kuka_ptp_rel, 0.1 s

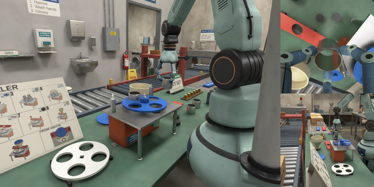R joints 42 8 123 4 45 -120, 278 -256 247, -1 -1 -100, 25 97 -1, 50, tips 0 -32 146, 29 18 146, -29 17 146. Torso joints 311. Base. Camera 36 567 426, 42 -86 -30, -89 -45 2

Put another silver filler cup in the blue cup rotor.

PTP_REL {A1 -3.03, A2 -2.30, A3 2.27, A4 -0.27, A5 -0.11, A6 3.21}
GRIP(35.5)
